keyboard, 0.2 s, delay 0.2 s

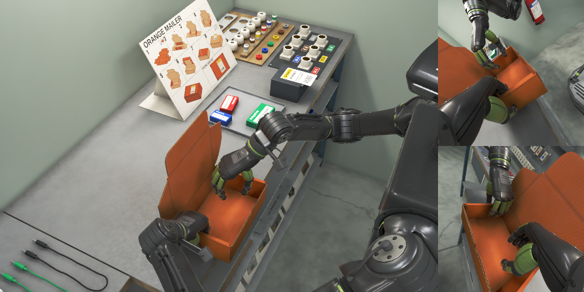R 37 892 799, -1 100 -1, -98 -1 -20, 41, tips 15 19 124, 21 76 126, 4 76 125, -12 77 122, -27 79 109. L -53 942 674, 7 99 15, -45 16 -88, 5, tips 16 -39 122, 21 -59 124, 4 -59 124, -12 -61 121, -27 -61 109. Base. Camera 1797, 0 67 74, 100 0 0

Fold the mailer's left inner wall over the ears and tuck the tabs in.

R> d4 r8 s18 k1 e8 j1 z10 thumb 0 -1 0 index 0 1 1 middle 0 1 0 ring 0 1 0 little 0 1 0 L> d1 f1 k1 j1 x5 thumb -1 1 1
